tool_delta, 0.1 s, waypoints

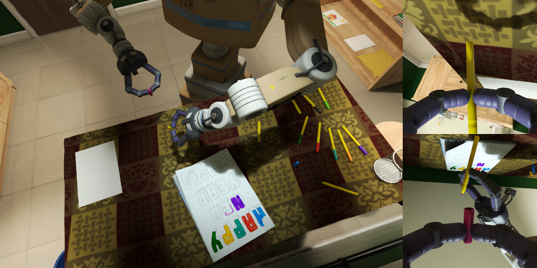R -187 530 417, 53 36 -77, 83 -3 55, 3, tips 0 -11 129, 0 8 130. L -135 618 337, -71 67 22, -1 30 -95, 2, tips 0 11 131, 0 -8 132. Camera 734, -6 89 45, 100 6 0

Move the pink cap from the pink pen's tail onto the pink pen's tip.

R493534513482491467497t500506496i500488492 L512488494504512559498t500493495i500513492
